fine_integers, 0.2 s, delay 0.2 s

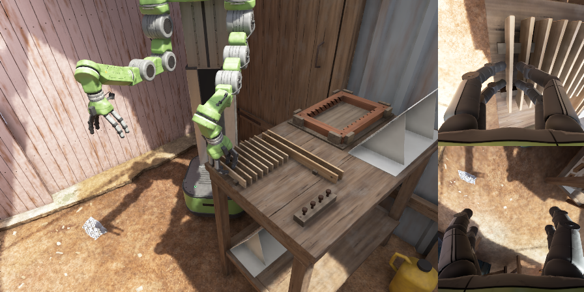R 542 -322 140, 0 0 -100, 15 99 0, 126, tips 18 -74 147, 18 74 147, -18 74 147, -18 -74 147. L 622 179 41, -18 19 -97, -68 68 26, 16, tips 18 16 147, 18 -16 147, -18 -16 147, -18 16 147. Base. Camera 1407 313 722, -79 -16 -59, -14 99 -7
54212,-32167,13992,-2377,-31304,26,12610,1842,-7385,14667,1842,7367,14673,-1842,7367,14672,-1842,-7366,14673,62193,17924,4101,11510,-27955,-3749,1616,1849,1608,14699,1842,-1608,14683,-1842,-1632,14675,-1842,1566,14664,0,0,0

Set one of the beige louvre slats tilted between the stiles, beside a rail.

54222,-32154,13993,-2376,-31299,27,12610,1842,-7381,14669,1842,7362,14675,-1842,7362,14675,-1842,-7362,14675,62158,17985,3850,11508,-27954,-3748,44,1850,679,14704,1842,-786,14694,-1842,-823,14682,-1842,861,14674,16,7,2
